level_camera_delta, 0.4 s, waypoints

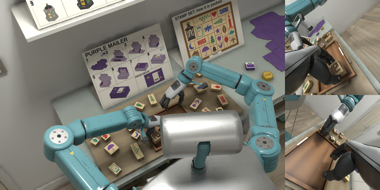R 88 1080 862, 0 100 0, -91 0 -42, 50, tips 15 14 124, 21 79 126, 4 80 125. L 5 1092 713, 0 100 -1, -80 0 -60, 43, tips 15 -17 124, 21 -75 125, 4 -75 125. Base. Camera 1182, -4 76 65, 100 5 0

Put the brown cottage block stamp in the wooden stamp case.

R500500500500500500499t500500500i500500500m500500500 L509506497500514500486t500489498i500507499m500504499 B500500500
